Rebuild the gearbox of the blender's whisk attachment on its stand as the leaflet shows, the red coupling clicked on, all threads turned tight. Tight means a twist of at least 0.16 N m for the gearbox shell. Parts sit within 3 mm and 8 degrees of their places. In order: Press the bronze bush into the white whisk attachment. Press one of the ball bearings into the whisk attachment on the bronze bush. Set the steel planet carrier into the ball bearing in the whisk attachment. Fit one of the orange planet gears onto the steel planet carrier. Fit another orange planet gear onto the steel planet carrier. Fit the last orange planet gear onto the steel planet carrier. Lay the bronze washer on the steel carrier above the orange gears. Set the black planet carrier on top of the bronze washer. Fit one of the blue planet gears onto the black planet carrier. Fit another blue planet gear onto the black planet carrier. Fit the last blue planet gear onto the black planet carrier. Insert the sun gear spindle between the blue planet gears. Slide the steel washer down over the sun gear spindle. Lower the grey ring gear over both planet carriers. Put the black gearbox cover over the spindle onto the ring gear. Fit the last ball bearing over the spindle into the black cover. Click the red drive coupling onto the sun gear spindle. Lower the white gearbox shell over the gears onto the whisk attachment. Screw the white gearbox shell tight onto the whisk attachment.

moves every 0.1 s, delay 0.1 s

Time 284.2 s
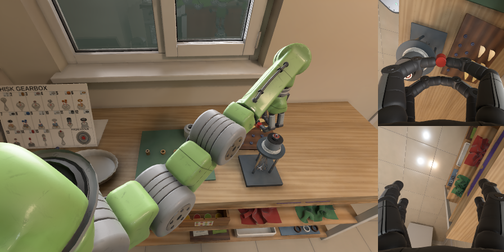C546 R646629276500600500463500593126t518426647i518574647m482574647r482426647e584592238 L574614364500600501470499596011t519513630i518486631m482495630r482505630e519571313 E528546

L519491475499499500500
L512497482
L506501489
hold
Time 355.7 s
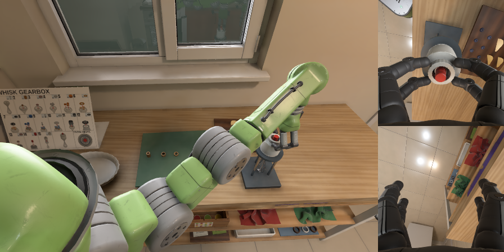C546 R646633276500600500463500593126t518426647i518574647m482574647r482426647e584597238 L578623353500600500471500596035t519526630i518475630m482475630r482527630e518578307 E528546

L498500500500447500500e501501501
L498500500500447500500
L498501499500447500500e501498501
Re501499501 L498501499500447500500e502503502
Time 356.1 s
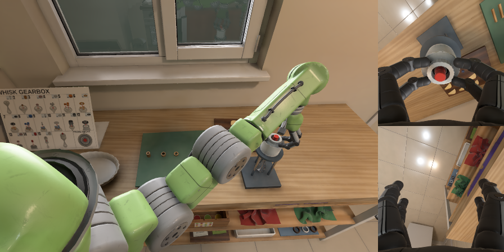C546 R646632276500600500463500593126t518426647i518574647m482574647r482426647e584596238 L578622353500600500411500546035t519526630i518475630m482475630r482527630e518577307 E528546

L498501500500448500500t500501500e502502502
L498502500500448500500e501500502
L498502500500455500500i500499501e501502502
L498502500500476500500
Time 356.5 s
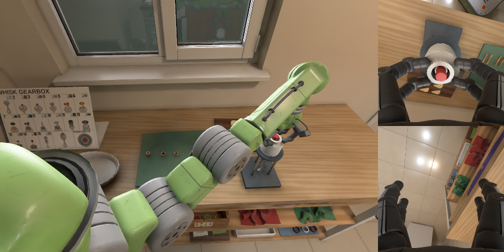C546 R646632276500600500463500593126t518426647i518574647m482574647r482426647e584596238 L578622353500600500407500463036t519527630i518475630m482475630r482527630e518577307 E528546

Lm500499501r500502502
Li500498501
hold
Lt500495501i500503501m500504501r500497501
Lt500494501i500504501r500496501
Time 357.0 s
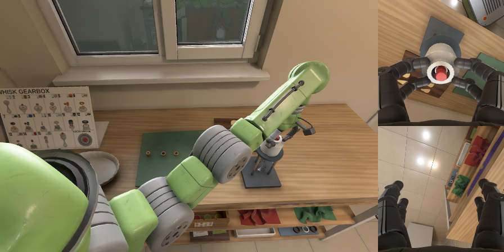C546 R646632276500600500463500593126t518426647i518574647m482574647r482426647e584596238 L578622353500600501410500457035t519526630i518475630m482476630r482527630e518577307 E528546

Lm500505500r500495500
Lt500497500i500505500m500501500r500495500
Lt500501499i500502499m500502499r500499499
Lt500498498i500506497m500507497r500495497
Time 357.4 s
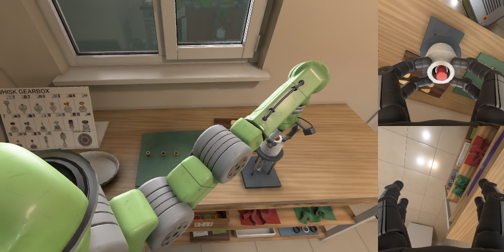C546 R646632276500600500463500593126t518426647i518574647m482574647r482426647e584596238 L578622353500600500410500457028t519522630i518478630m482478630r482522630e518577307 E528546

Lt500494497i500511495m500512495r500491495
Lt500493497i500512495m500512495r500490495
L497502499500504500500i500511496r500490496
L497502499500512500500
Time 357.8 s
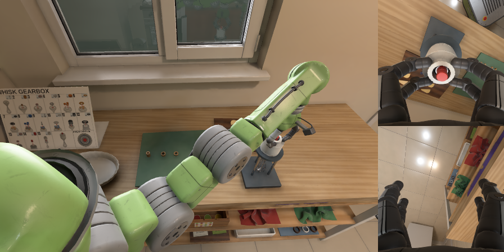C546 R646632276500600500463500593126t518426647i518574647m482574647r482426647e584596238 L578622353500600500409500459028t519523630i518479629m482479630r482521629e518577307 E528546

L497502499499521500500
L497502499499529500500
L497502499500532500500
L497502498500529500500
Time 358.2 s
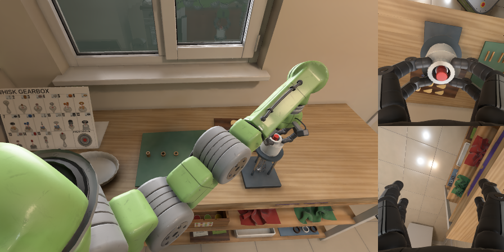C546 R646632276500600500463500593126t518426647i518574647m482574647r482426647e584596238 L578622353500600500400500496028t519522630i518479630m482479630r482521629e518579307 E528546

L497502498500526500500
L497502499500526501500
L497502499500526501500
L497502499500525500500e500501500
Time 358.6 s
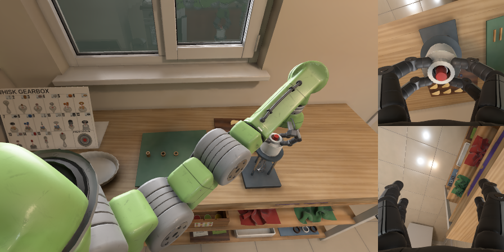C546 R646632276500600500463500593126t518426647i518574647m482574647r482426647e584596238 L578622353500600500406500533028t519522630i518479630m482479630r482521629e519581307 E528546

L497502499500525500500
L496502499500525500500
L496501499500525500500e501501500
L497502499500525500500
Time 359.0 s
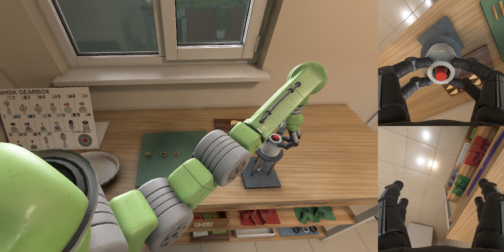C546 R646633276500600500463500593126t518426647i518574647m482574647r482426647e584596238 L578623353500600500420500561028t519522630i518479630m482479630r482521629e518582307 E528546

L497502499500525500500
Re502502501 L496501499500525500500e501500500
L496501499500525500500
L496501499500526500500
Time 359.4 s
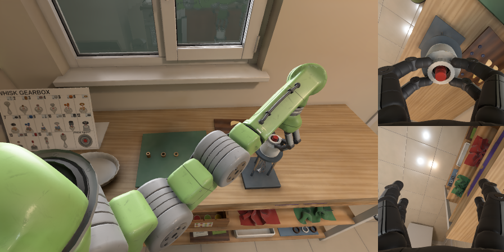C546 R646634276500600500463500593126t518426647i518574647m482574647r482426647e584597238 L578624353500600500451501587028t519522630i518479630m482479630r482521629e518582307 E528546

L497501499500526501500
L497501499501525500500
L496501499501525500500
L496501499500525500500
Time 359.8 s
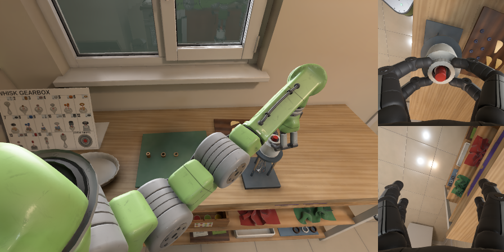C546 R646634276500600500463500593126t518426647i518574647m482574647r482426647e584597238 L578624353500600500486500599028t519523630i518479630m482479630r482522630e519584307 E528546

L496501500500525500500
L497501500500525500500
L496501499500525500500
L496501499500525500500
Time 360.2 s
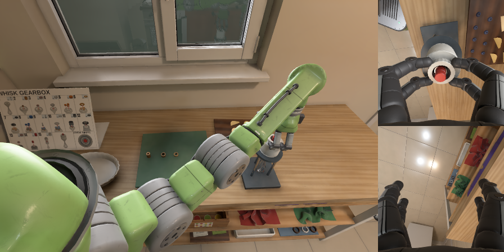C546 R646634276500600500463500593126t518426647i518574647m482574647r482426647e584597238 L577624353500600500522500598028t519523630i518479630m482479630r482522630e519586308 E528546

L497501500500525500500
L497501500500525501500
L496501500500525500500
L496501500500525500500i500511494
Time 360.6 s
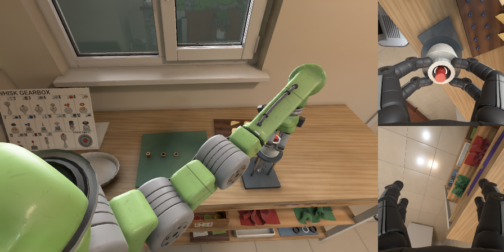C546 R646634276500600500463500593126t518426647i518574647m482574647r482426647e584597238 L578624353500600500552500586028t519523630i518479630m482479630r482522630e520587308 E528546

L496501500500525500500
L497501500500525500500
L496501500500525500500
L496501500500525500500
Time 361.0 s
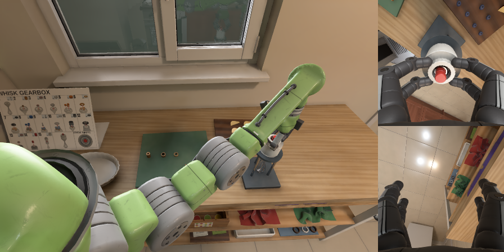C546 R646634276500600500463500593126t518426647i518574647m482574647r482426647e584597238 L577624353500600500581500558028t519523630i518479630m482480630r482522630e520589309 E528546

L497501500500525500500
L497501500500525500500
L497501500500522500500
L497500500500512500500
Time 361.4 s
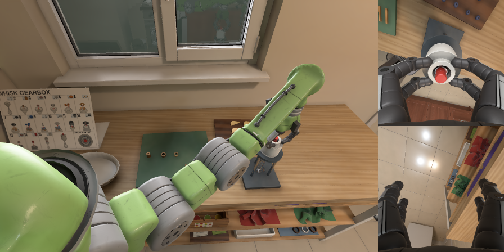C546 R646634276500600500463500593126t518426647i518574647m482574647r482426647e584597238 L577624353500600500595500530028t519523630i518479630m482480630r482522630e520590309 E528546

L497500500500504500500
hold
hold
L497500500500505500500
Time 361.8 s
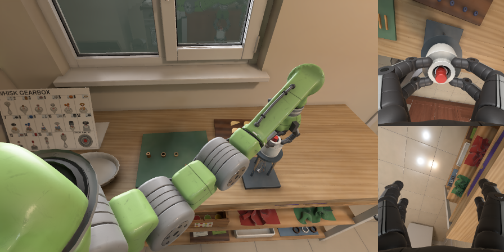C546 R646634276500600500463500593126t518426647i518574647m482574647r482426647e584597238 L577624353500600500597500525028t519523630i518479630m482480630r482522630e520589309 E528546

L497500500500509500500
Re501501501 L497500500500510500500e500496500
L497500500500509500500
L497500500500506500500
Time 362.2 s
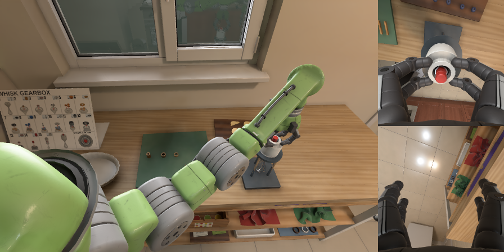C546 R646634276500600500463500593126t518426647i518574647m482574647r482426647e584598238 L577625353500600500599500514028t519523630i518479630m482480630r482522630e520590309 E528546

hold
hold
L497500500500505500500
L497500500500508500500
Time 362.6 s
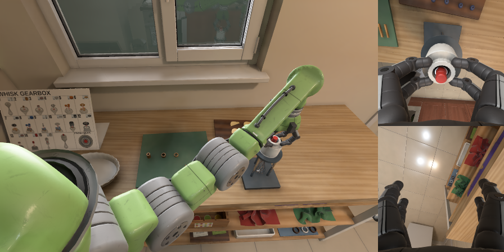C546 R646635276500600500463500593126t518426647i518574647m482574647r482426647e584599238 L577625353500600500600500509028t519523630i518479630m482480630r482522630e520590309 E528546

L497500500500509500500
L497500500500508500500
L497500500500505500500
hold
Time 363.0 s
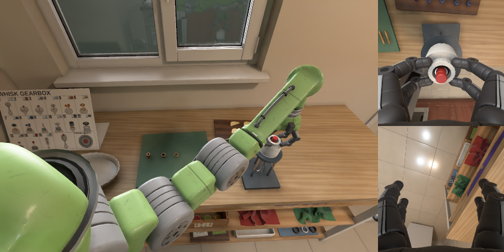C546 R646635276500600500463500593126t518426647i518574647m482574647r482426647e584599238 L577625353500600500600500499028t519523630i518479630m482480630r482522630e520590309 E528546

hold
L497500500500505500500
L497500500500509500500
L497500500500509500500
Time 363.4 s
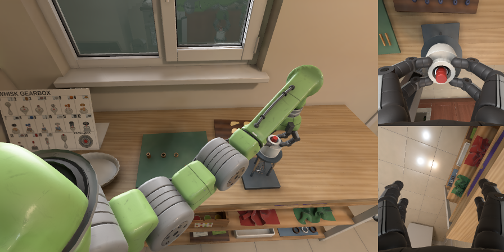C546 R646635276500600500463500593126t518426647i518574647m482574647r482426647e584599238 L577625353500600500600500495028t519523630i518479630m482480630r482522630e520590309 E528546

L497500500500508500500
hold
hold
L497500500500505500500
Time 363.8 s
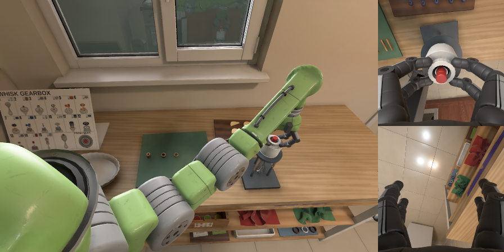C546 R646635276500600500463500593126t518426647i518574647m482574647r482426647e584599238 L577625353500600500599500487028t519523630i518479630m482480630r482522630e520590309 E528546

L497500500500509500500
L497500500500509500500
L497500500500508500500
hold
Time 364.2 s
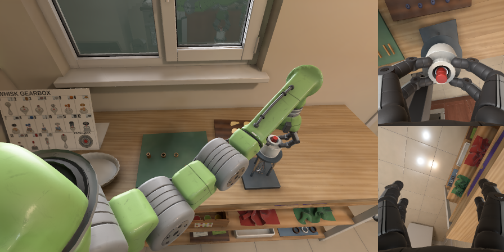C546 R646635276500600500463500593126t518426647i518574647m482574647r482426647e584599238 L577625353500600500597500477028t519523630i518479630m482480630r482522630e520590309 E528546

hold
L498499499500500500500
hold
hold
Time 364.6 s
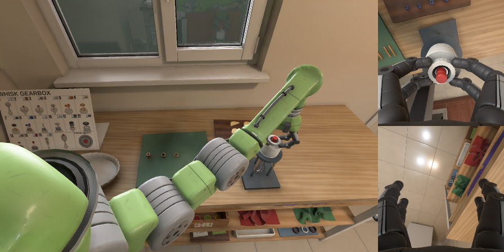C546 R646635276500600500463500593126t518426647i518574647m482574647r482426647e584599238 L577625353500600499597500475028t519523630i518479630m482480630r482522630e520590309 E528546

hold
Lt500494497i500510495m500509496r500491496
Lt500498499i500504498m500504498r500496498
Lt500501500i500499500m500499500r500501500
hold
Lt500502500i500498500m500498500r500502500
Lt500503500i500497500m500497500r500503500
Lt500504500i500496500m500496500r500503500
Lt500502500i500497500m500497500
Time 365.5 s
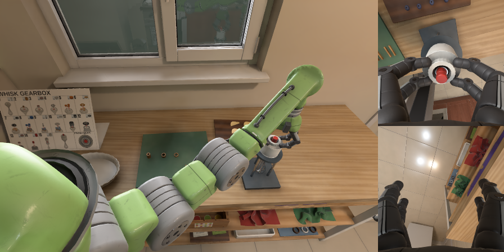C546 R646635276500600500463500593126t518426647i518574647m482574647r482426647e584599238 L577625353500600500597500475034t519526630i518476630m482477630r482525630e520590309 E528546

hold
hold
L498499499500499500500
L498499499500490500500
L497500500501477500500
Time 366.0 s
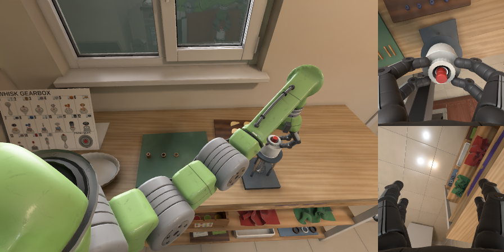C546 R646635276500600500463500593126t518426647i518574647m482574647r482426647e584599238 L577625353500600499598500481036t519527630i518475630m482475630r482526630e520590309 E528546

L497499500501464500500m500499500
L498499499500454500500i500499501m500499501r500500501
L498499499500449500500
L498498499500448500500
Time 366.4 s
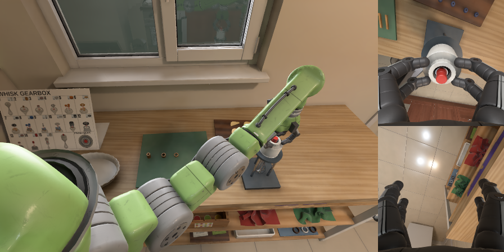C546 R646635276500600500463500593126t518426647i518574647m482574647r482426647e584598238 L577625353500600500594500535037t519527630i518474630m482474630r482526630e519588308 E528546

L498499499500448500500
L499499499500447500500
L499499499500447500500t500499501
L498499499500448500500
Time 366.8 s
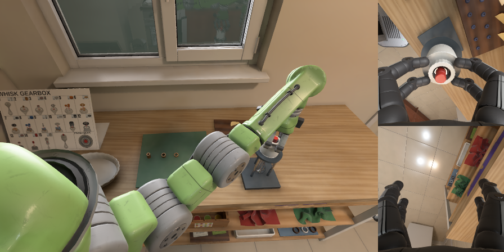C546 R646635276500600500463500593126t518426647i518574647m482574647r482426647e584598238 L577625353500600500530500595037t519527630i518474630m482474631r482526630e518581307 E528546

L498499499500448500500r500501500
L498499499500448500500e500495500
L499499499500448500500e502501501
L499499500500448500500e502502502
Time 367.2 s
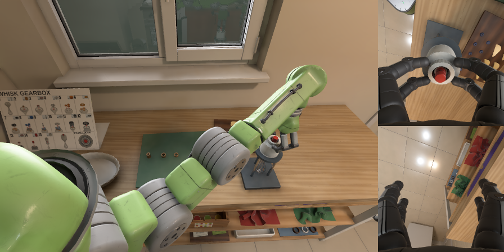C546 R646634276500600500463500593126t518426647i518574647m482574647r482426647e584598238 L577624353500600500453500588036t519526631i518474630m482474631r482526630e518578307 E528546

L498499500500448500500e501499501
L498500500500447500500e501499501
L498500499500447500500e501501501
L498500499500448500500m500499500e501501501
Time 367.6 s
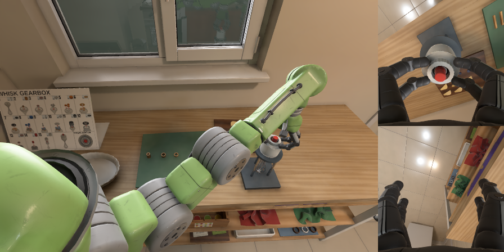C546 R646634276500600500463500593126t518426647i518574647m482574647r482426647e584598238 L577624353500600500407500537036t519526631i518474630m482474630r482527630e518578307 E528546

L498501500500448500500e501500501
L498501500500449500500e501501501
L498501500500465500500
hold
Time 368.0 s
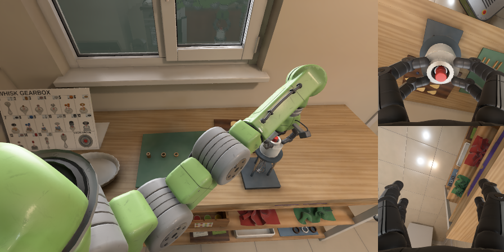C546 R646634276500600500463500593126t518426647i518574647m482574647r482426647e584598238 L578624353500600500408500460036t519526631i518474630m482473630r482526630e518578307 E528546

L498501500500498500500i500499501
Lt499500500m500500501
Lt499499500i500501501m500501501r500499501
Lt500495500i500505500m500505500r500495500
L498501499
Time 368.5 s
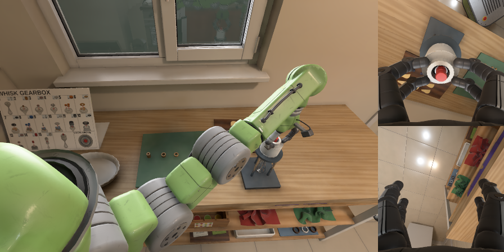C546 R646634276500600500463500593126t518426647i518574647m482574647r482426647e584598238 L578624353500600500409500458036t518526631i518474630m482474630r482526630e518578307 E528546

Li500505500m500505500r500495500
Lt500502500i500500501m500505500r500495500
Lm500502500r500495500
Li500499500m500499500r500498500
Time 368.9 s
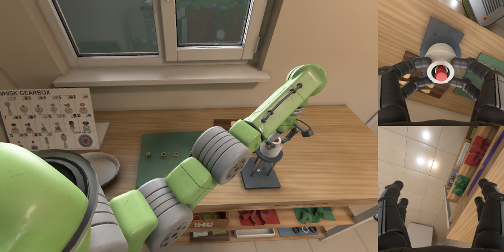C546 R646634276500600500463500593126t518426647i518574647m482574647r482426647e584598238 L578624353500600500409500458030t518523631i518478631m482479631r482520631e518578307 E528546

Lt500497499i500505498m500504498r500496498
Lt500494498i500510496m500510496r500492496
Lt500491496i500514494m500514494r500488494
Lt500493497
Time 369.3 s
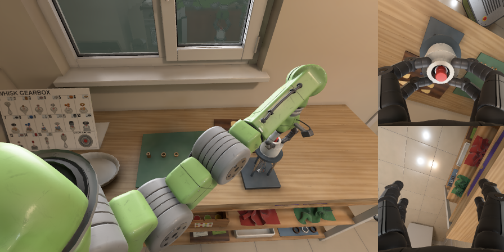C546 R646634276500600500463500593126t518426647i518574647m482574647r482426647e584598238 L578624353500600500409500458029t518522630i518478630m482479630r482520630e518578307 E528546

L498501499500508500500
L498501499500517500500
L498501499500525500500
L498501499500531500500
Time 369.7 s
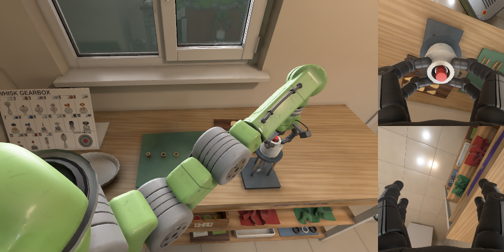C546 R646634276500600500463500593126t518426647i518574647m482574647r482426647e584598238 L578624353500600500402500478028t518522630i518478630m482479630r482520630e518579307 E528546

L498501498500531500500
L498501498500528500500
L498501499500526500500
L498500498500525500500
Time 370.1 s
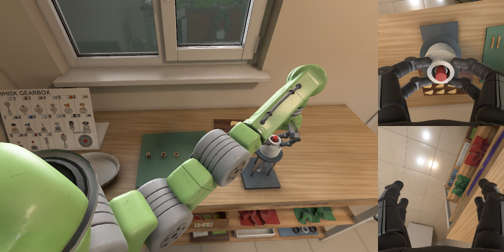C546 R646634276500600500463500593126t518426647i518574647m482574647r482426647e584598238 L578624353500600500401500515028t518522630i518478630m482479630r482520630e518581307 E528546

L497500498500524500500
L497501498500525500500
L498501499500525500500e501500501
L497501499500525500500
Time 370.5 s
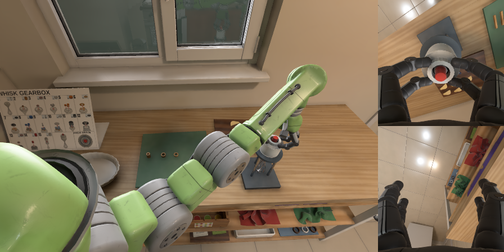C546 R646634276500600500463500593126t518426647i518574647m482574647r482426647e584598238 L578624353500600500413500549028t518522630i518478630m482479630r482520630e518583307 E528546

L497500498500525500500
L497501498500525500500e502502501
L497501499500525500500
L497501498500524500500e502500501
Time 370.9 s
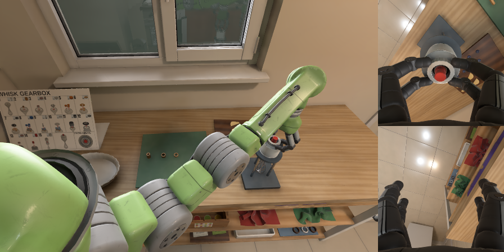C546 R646635276500600500463500593126t518426647i518574647m482574647r482426647e584599238 L578625353500600500436500577028t518522630i518478630m482479630r482520630e518583307 E528546

L497501498500524500500
L497501499500525500500
Re502502501 L497501499499525500500e501499501
L497500499500525500500
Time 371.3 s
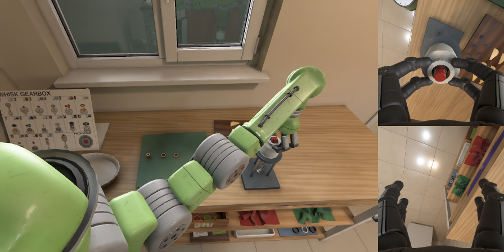C546 R646635276500600500463500593126t518426647i518574647m482574647r482426647e584599238 L578626353500600500471500596028t518522630i518478630m482479630r482520630e518584307 E528546

L496500499500525500500
L496500498500525500500
L497501499500524500500
L497501499500524501500
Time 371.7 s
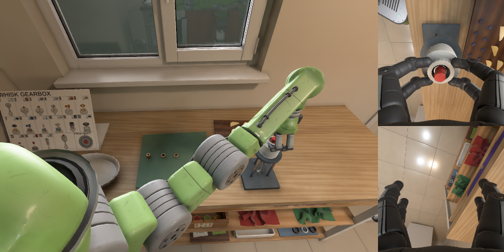C546 R646636276500600500463500593126t518426647i518574647m482574647r482426647e584600238 L578626353501600500507500600028t518522630i518478631m482479630r482520630e518586307 E528546

L496500499500525501500
L496500499500525500500
L496500499500525500500
L496500499500525500500
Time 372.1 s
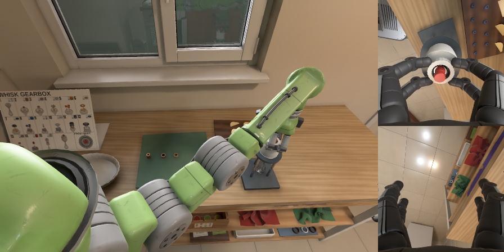C546 R646636276500600500463500593126t518426647i518574647m482574647r482426647e584600238 L577626353500600500542500591028t518522630i518478631m482479630r482520630e519587307 E528546

L496500499500525500500
L496500500500525501500
L496500500499525501500
L496500500499525500500
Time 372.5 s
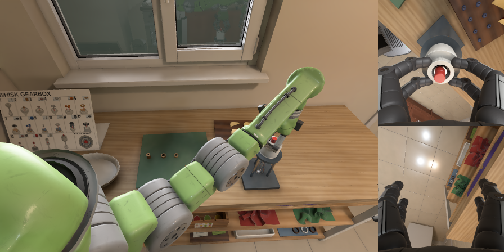C546 R646636276500600500463500593126t518426647i518574647m482574647r482426647e584600238 L577626353500600500568500573028t519523630i518478631m482480630r482520630e519589308 E528546

L496500500500525500500
L496500500501525501500m500510494
L495500501500521500500m500508495r500490495
L497499500500498500500
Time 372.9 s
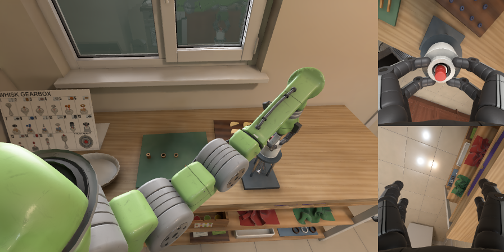C546 R646636276500600500463500593126t518426647i518574647m482574647r482426647e584600239 L577626353500600500589500545031t519523630i518477631m482485629r482517629e519590309 E528546

L497499501500491500500t500492496m500504497r500492496
hold
hold
hold
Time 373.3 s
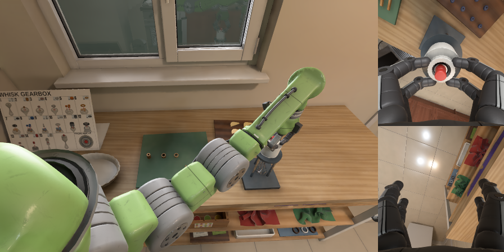C546 R646635276500600500463500593126t518426647i518574647m482574647r482426647e584600238 L578626352500600500585500552031t519523630i518477631m482485629r482516629e520590308 E528546

L497500500500505500500
L497500500500509500500i500515493r500493498
L498500501500510500500e501498501
L497500501500509500500
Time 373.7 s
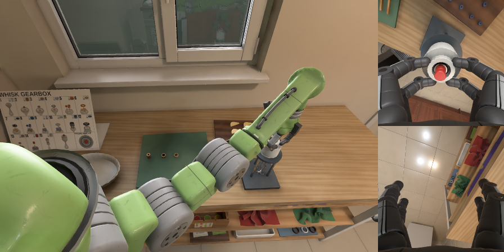C546 R646636276500600500463500593126t518426647i518574647m482574647r482426647e584600238 L578626353500600500590500545031t519523630i518476631m482485629r482516629e520589308 E528546

hold
L497500501500504500500
hold
hold
L498499500500500500500t499492496m500503499
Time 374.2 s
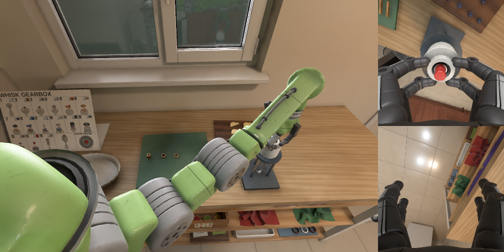C546 R646636276500600500463500593126t518426647i518574647m482574647r482426647e584600239 L578626353500600500590500543031t519523630i518476631m482486629r482516629e520589308 E528546

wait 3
Lt500495498i500510496m500502499r500496499
Lt500499500i500502500m500501500r500499500
Lt500501500i500499500m500499500r500501500
Lt500502500i500498500m500498500r500502500
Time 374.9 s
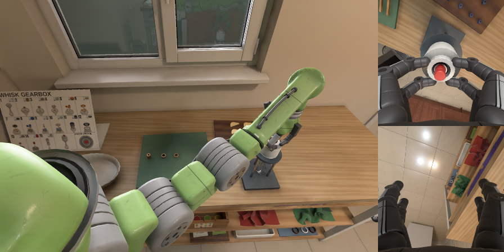C546 R646636276500600500463500593126t518426647i518574647m482574647r482426647e584600238 L578626352500600499590501544032t519523631i518475631m482485629r482516630e520589308 E528546

Lt500503500i500498500m500497500r500503500
Lt500504500i500497500m500496500r500503500
Lt500506500i500495500m500489500r500510500
Li500494501m500489501r500510501
Lt499505501i500494501m500493501r500509501
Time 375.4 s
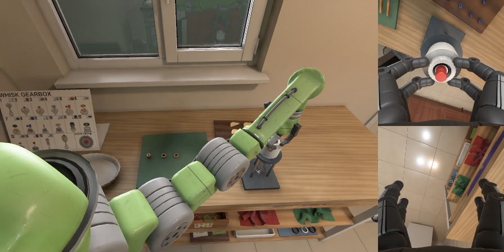C546 R646636276500600500463500593126t518426647i518574647m482574647r482426647e584600238 L578627352499600499590501543037t519526630i518473630m482478629r482523630e520589308 E528546

Lt499505501m500498501r500504501
Lt500499500i500501500r500500501
Lt500497500i500503500
Lt500499500
